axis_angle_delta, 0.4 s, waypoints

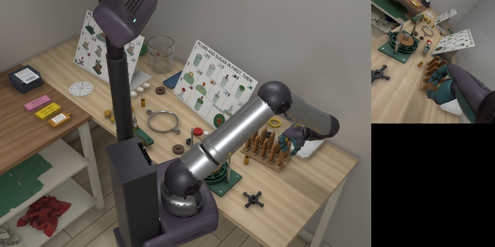R 571 121 173, -1 0 -100, -25 97 0, 18, tips 15 30 124, 23 63 125, 6 63 125, -10 40 66, -22 39 59. Base. Camera -295 -740 1391, 32 66 -68, 90 -43 1

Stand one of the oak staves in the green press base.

position: 2.7 5.8 -3.2; rotation: 0.03 -0.02 1.00 11.0; gripper: 1.8; thumb: 0.0 0.0 0.0; index: 0.0 0.0 0.0; middle: 0.0 0.0 0.0; ring: 0.0 0.0 0.0; little: 0.0 0.0 0.0
base: 0.0 -0.1 -0.1
